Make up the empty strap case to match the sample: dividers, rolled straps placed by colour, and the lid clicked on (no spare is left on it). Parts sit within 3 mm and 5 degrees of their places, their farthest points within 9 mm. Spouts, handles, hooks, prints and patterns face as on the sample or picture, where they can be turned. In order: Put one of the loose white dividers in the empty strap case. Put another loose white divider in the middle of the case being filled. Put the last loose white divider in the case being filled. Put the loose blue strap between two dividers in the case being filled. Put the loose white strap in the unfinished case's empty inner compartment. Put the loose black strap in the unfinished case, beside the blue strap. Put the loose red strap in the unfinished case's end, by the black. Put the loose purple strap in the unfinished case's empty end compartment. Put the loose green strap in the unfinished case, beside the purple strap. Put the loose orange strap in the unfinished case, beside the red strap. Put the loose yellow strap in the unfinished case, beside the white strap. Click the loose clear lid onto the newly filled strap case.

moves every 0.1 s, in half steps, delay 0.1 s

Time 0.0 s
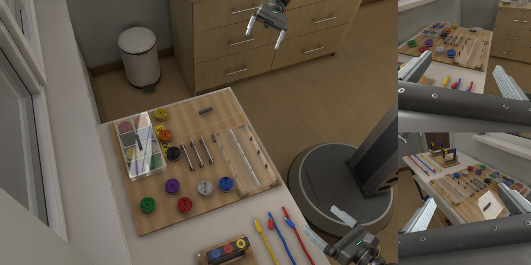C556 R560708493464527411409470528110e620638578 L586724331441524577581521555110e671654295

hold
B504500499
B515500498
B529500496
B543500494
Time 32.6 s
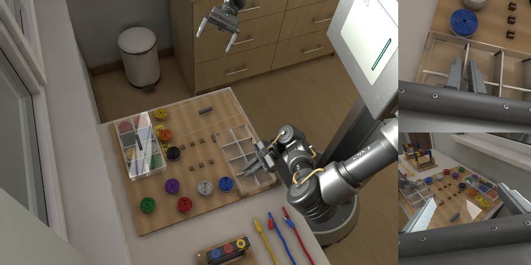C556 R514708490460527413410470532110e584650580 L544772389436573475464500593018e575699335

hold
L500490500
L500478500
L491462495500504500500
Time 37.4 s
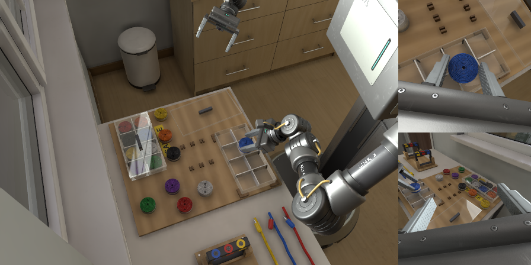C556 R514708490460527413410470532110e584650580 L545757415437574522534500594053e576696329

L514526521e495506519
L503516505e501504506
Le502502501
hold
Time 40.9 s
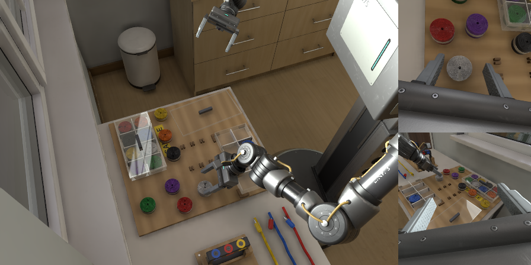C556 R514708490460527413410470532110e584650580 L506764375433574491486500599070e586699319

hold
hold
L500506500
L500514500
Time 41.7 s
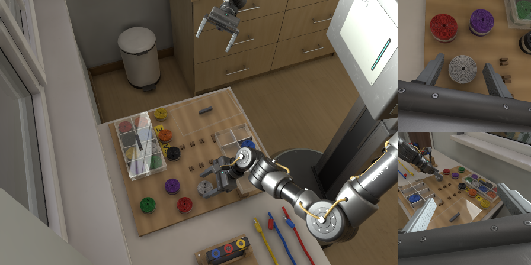C556 R514708490460527413410470532110e584650580 L506769374433573490486500599070e585700320

L502514501
hold
L500500500
L500498500502500501480
Le507506501
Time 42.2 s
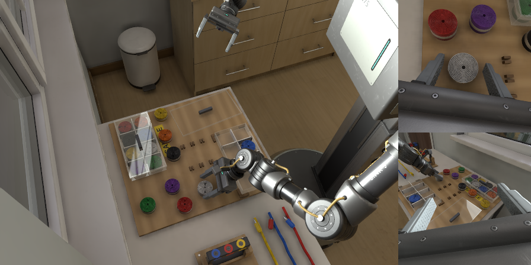C556 R514708490460527413410470532110e584650580 L506771374433573491486500599070e585700321

hold
hold
hold
hold
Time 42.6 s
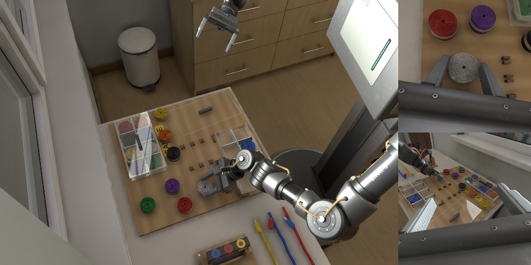C556 R514708490460527413410470532110e584649580 L506771374432573491486500599053e586701321

L500500500500500500496
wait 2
L503482500500500500490
L507462503500504500500
L530442517500512500500
L557438534500522500500
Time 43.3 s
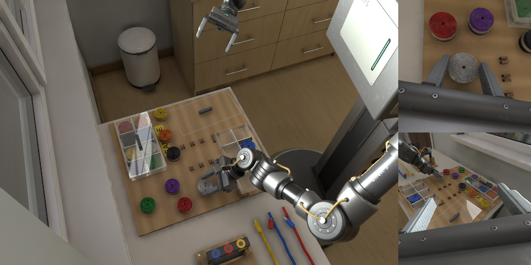C556 R514708490460527413410470532110e584649580 L507767375432573492487500599052e586700320

L580448547500528500500
L592462555500530500500
L600476558500530500500
L600484561500532500500
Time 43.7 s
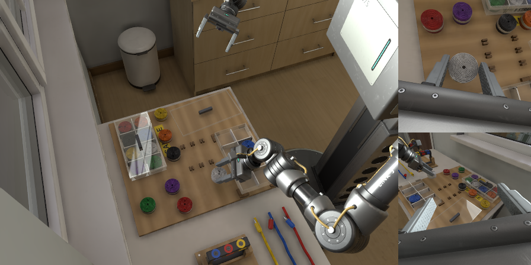C556 R514708490460527413410470532110e584650580 L523756385432573505507500600052e588696312

L600494561500530500500
L600502561500530500500
L598514557500528500500
L586520549500526500500e497526536
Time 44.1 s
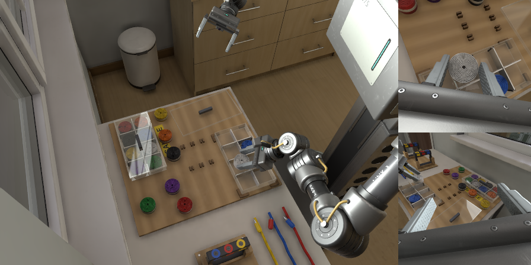C556 R514708490460527413410470532110e584650580 L541755395434573518525500597052e585694313

L556524533500516500500
L527524517500508500500
L511518506
hold
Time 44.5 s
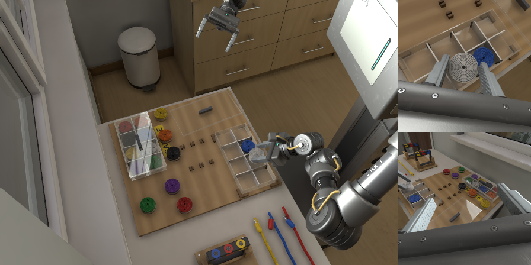C556 R514708490460527413410470532110e584649580 L553760403437573526537500593052e585698319

hold
hold
L498508499
L498520499
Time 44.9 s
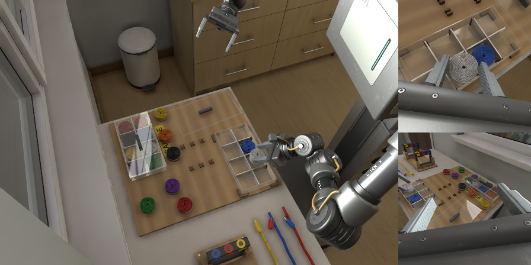C556 R514708490460527413410470532110e584649580 L554761403437573526538500593052e585699319

L498532499
L500536500
L500530500
L500522500500500500510
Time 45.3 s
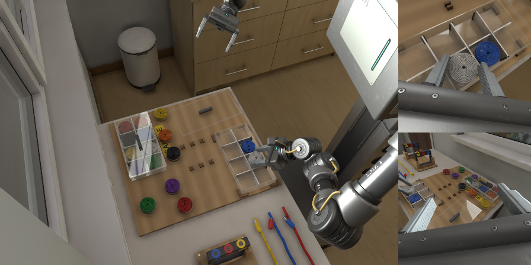C556 R514708490460527413410470532110e584649580 L553767403437573526538500593052e587700319

L502510501500500500504
L500504500
hold
L500500500
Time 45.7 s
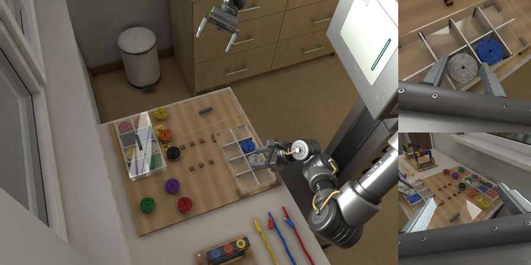C556 R514708490460527413410470532110e584649580 L553769403437573526538500593056e587701320

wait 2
L497482500
L489466501500498500513
L458454504500496500500
L426456509500492500500
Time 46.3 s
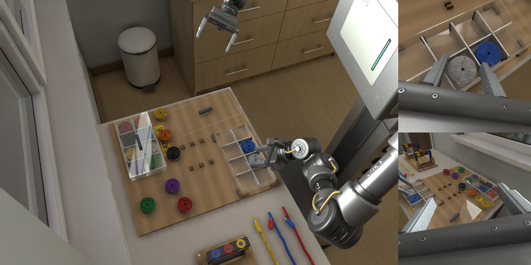C556 R514708490460527413410470532110e584649580 L552766403437573526537500593056e587700320

L399462510500490503500
L392476510500488503500
L387482509500488503500
L392488510502488501500
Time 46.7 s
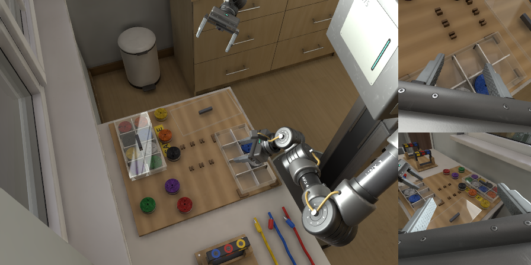C556 R514708490460527413410470532110e584650580 L534759405434572521531500595069e582696320

L387492512502488501500
L386498513502488501500
L389502513500490503500
L390504511500490503500
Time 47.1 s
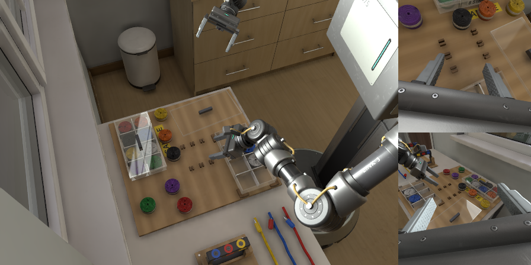C556 R514708490460527413410470532110e584649580 L512757407432571516523500597069e577698329

L389506510500490503500
L390512511500488503500
L397520512500488503500
L406526511500490503500
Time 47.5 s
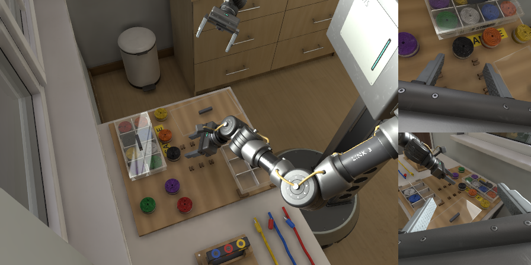C556 R514708490460527413410470532110e584649580 L487759409430570510514499599069e568695346

L438528506
L469526503499498502500
L492516501
hold
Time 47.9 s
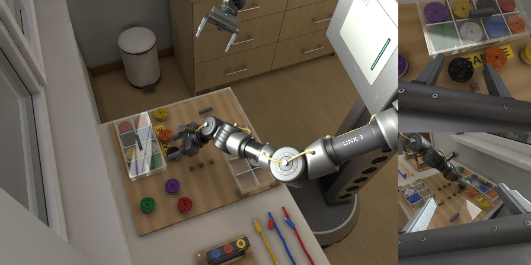C556 R514708490460527413410470532110e584649580 L476764411429570508510499599069e565694356

hold
hold
L501506498
L501512498
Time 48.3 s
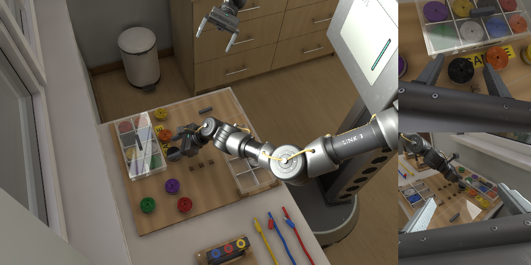C556 R514708490460527413410470532110e584649580 L476765411429570508510500599069e565694357

L501518498
L500518500499500502500
L501520498
L500518500
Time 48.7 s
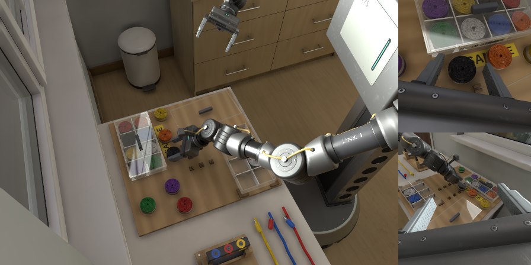C556 R514708490460527413410470532110e584649580 L476768410428569507510500599069e566695359

L500512500
hold
L501500498
L501500498500500500480
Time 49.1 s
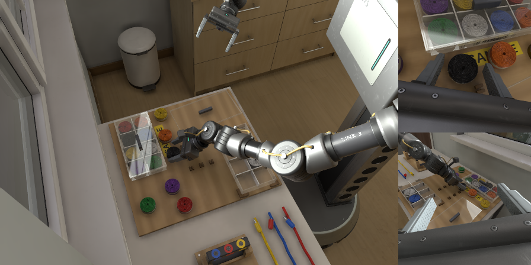C556 R514708490460527413410470532110e584649580 L476771411428569507510500599069e566696360

hold
hold
hold
hold
hold
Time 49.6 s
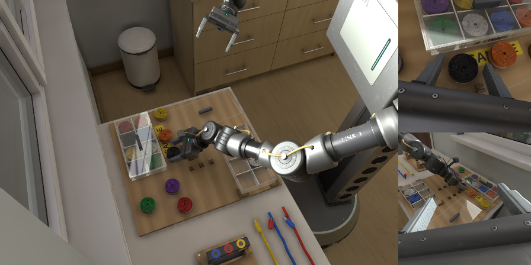C556 R514708490460527413410470532110e584649580 L476771410428569507510501599062e566696360

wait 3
L500500500500500500496
hold
hold
L503480500500500500490
L510460500500502500500
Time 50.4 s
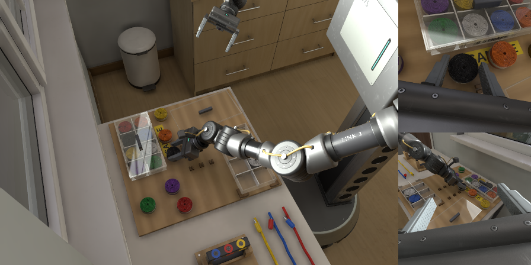C556 R514708490460527413410470532110e584649580 L476771410428569507510501599053e566696360

L536442501500506500500
L568440502500512500500
L595448500500514500500
L610462502500516500500e537512414
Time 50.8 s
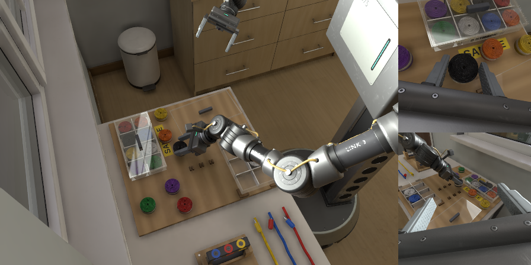C556 R514708490460527413410470532110e584650580 L485760411428569511515501599052e567695348

L617478502501516498500
L618488504501516498500
L620494505500516500500
L620502505500516500500
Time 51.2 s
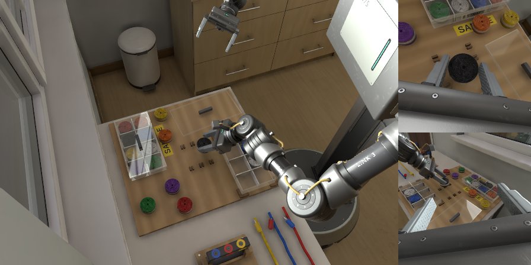C556 R514708490460527413410470532110e584650580 L508755411430569519526500597053e574697333

L614514503500514500500
L604524502500514500500
L570528500
L533526501500504500500
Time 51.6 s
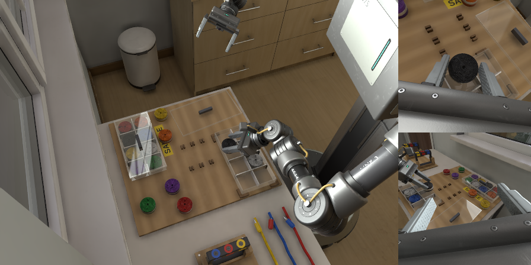C556 R514708490460527413410470532110e584650580 L530758412432569525535500594053e578696325

L512518502
L504508501
hold
hold
L500510500
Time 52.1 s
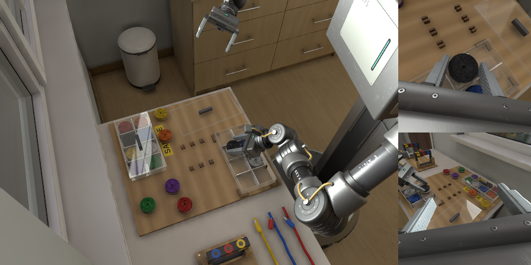C556 R514708490460527413410470532110e584650580 L532761412433569526536501593053e578697326

L499520502501500498500
L499532502
L500534500
L502530501
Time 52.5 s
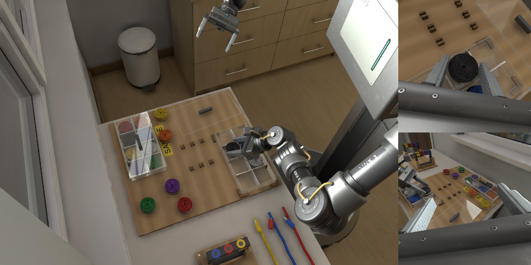C556 R514708490460527413410470532110e584650580 L532766412433570526536500593053e579699327

L500520500500500500510
L500510500500500500504
hold
hold
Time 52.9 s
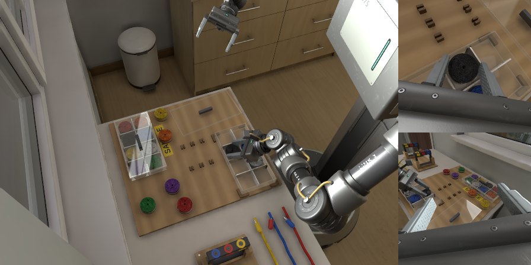C556 R514708490460527413410470532110e584649580 L532769412433570526536500593056e580700328

hold
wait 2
L498482496
L493464489500500500513
L471454466
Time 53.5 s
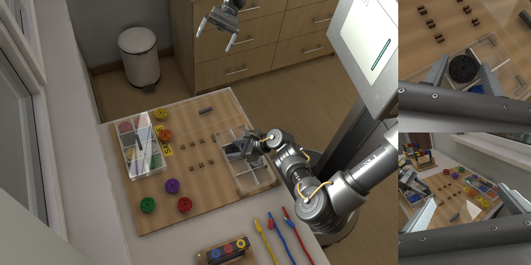C556 R514708490460527413410470532110e584650580 L532767412433570526536500593057e580700328

L448458440500502500500
L432466419
L429476413501504498500
L425486411
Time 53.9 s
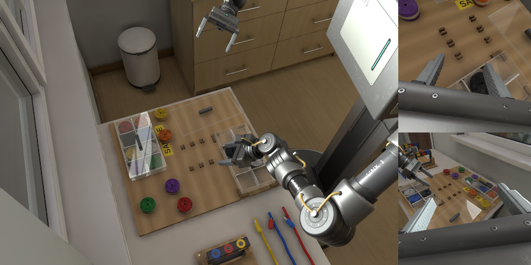C556 R514708490460527413410470532110e584650580 L522759400433570527537500593069e579692318

L425492411498502499500
L425498411498502499500
L427500412
L427506412500502497500
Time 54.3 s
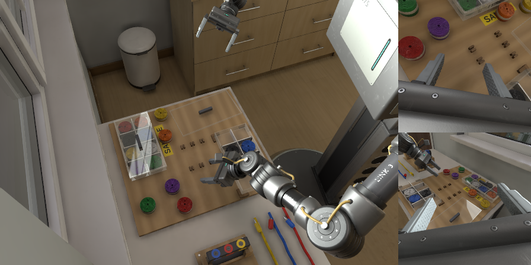C556 R514708490460527413410470532110e584650580 L507758382434570528538500592069e579684309

L427510412498504499500
L429518416
L437526425498502499500
L458530450
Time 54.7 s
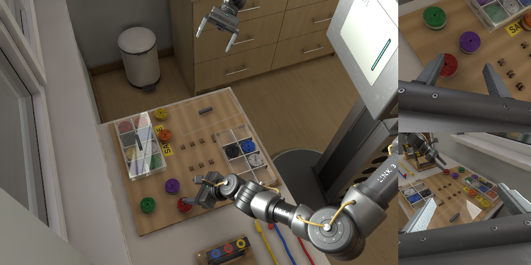C556 R514708490460527413410470532110e584650580 L491761363436571529541500591069e577679307

L480526474
L497518495
L500506497
L500500500
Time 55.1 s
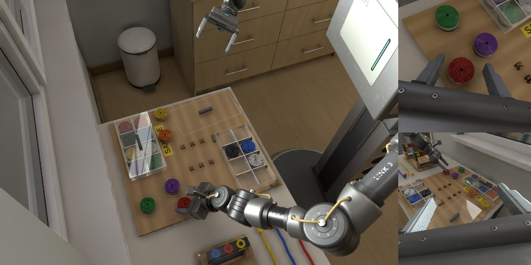C556 R514708490460527413410470532110e584649580 L488765360436572529541500591069e576681309

hold
hold
L500506500
L500512500
L501518498
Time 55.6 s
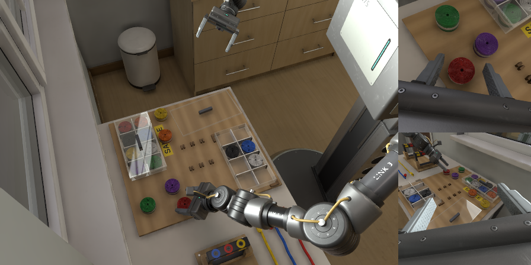C556 R514708490460527413410470532110e584650580 L488766360436572528541500591069e576681310

L500518497
L501520498
L500518500
L502512501
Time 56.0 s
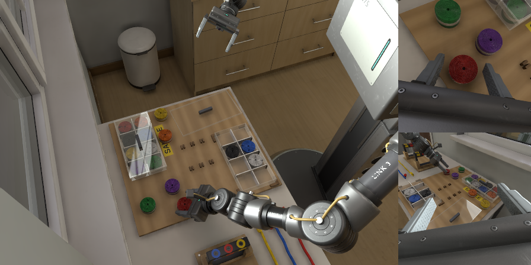C556 R514708490460527413410470532110e584650580 L488770359436572528541500591069e576683312

hold
hold
L500500500500500500480
hold
hold
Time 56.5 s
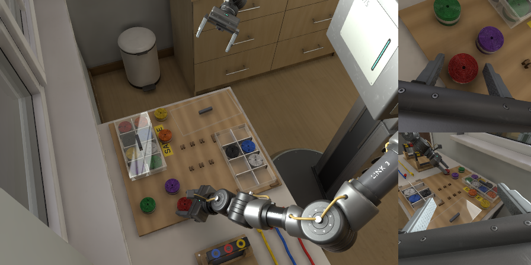C556 R514708490460527413410470532110e584650580 L488771360436572528541500591069e576684312

hold
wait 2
L500500500502500501496
hold
L501500498500500500500
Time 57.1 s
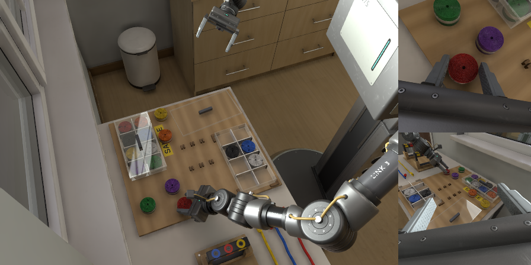C556 R514708490460527413410470532110e584650580 L488771360436571529541500591053e576684312

hold
hold
hold
L502480501500500500490
L505462507
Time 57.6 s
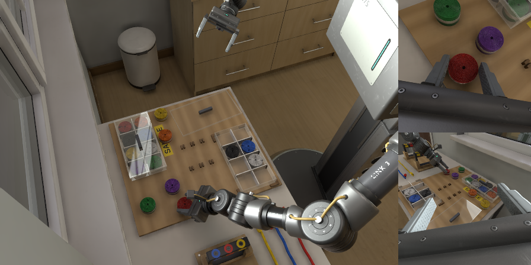C556 R514708490460527413410470532110e584650580 L489770360436571529541500591053e576683311

L516442531
L533440561
L546446583e494482492
L552460594
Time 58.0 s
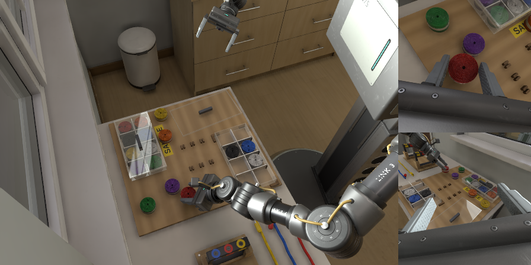C556 R514708490460527413410470532110e584650580 L493760367436571528540500591052e577680308

L556472599
L557480601
L557486601
L559492602
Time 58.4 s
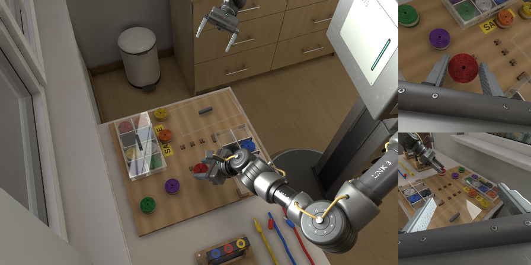C556 R514708490460527413410470532110e584650580 L505754390436571529540500591052e574682312

L556494602
L558498604
L558504604
L557510601
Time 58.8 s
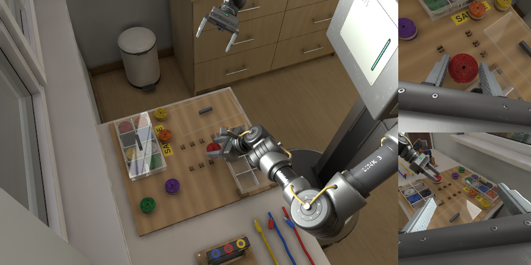C556 R514708490460527413410470532110e584650580 L516754410436571529540500591052e572689324

L554520595
L547526585
L533528558
L519526528
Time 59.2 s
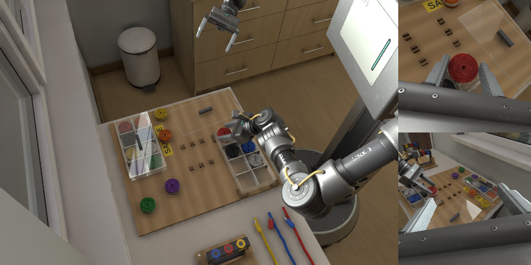C556 R514708490460527413410470532110e584650580 L526758427436571528540500591052e571695338

L505516507
hold
hold
hold
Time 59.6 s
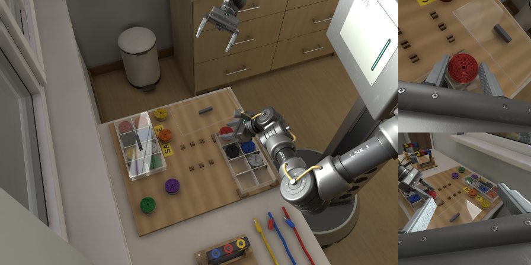C556 R514708490460527413410470532110e584650580 L526760428436571529541500591052e571696339

hold
L500510500
L501520498
L503532500
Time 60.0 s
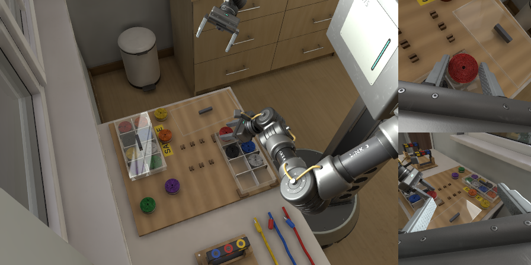C556 R514708490460527413410470532110e584650580 L526762428436571529541500591052e571696339

L500534500
L500530500
L500520500499500502510
L503510500500500500504
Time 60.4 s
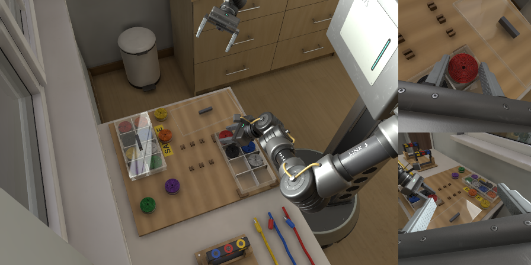C556 R514708490460527413410470532110e584650580 L526768428436571528540500591052e571698341

L503504500
hold
hold
hold
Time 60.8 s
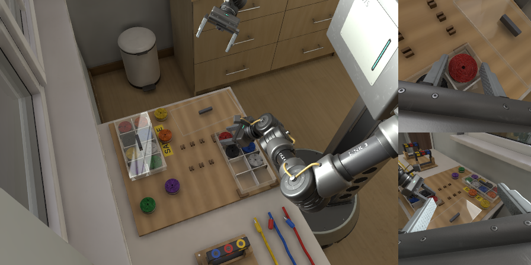C556 R514708490460527413410470532110e584650580 L527769427436571529540500591057e572698341

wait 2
L497482497
L488464490500500500513
L464454465
L441458439
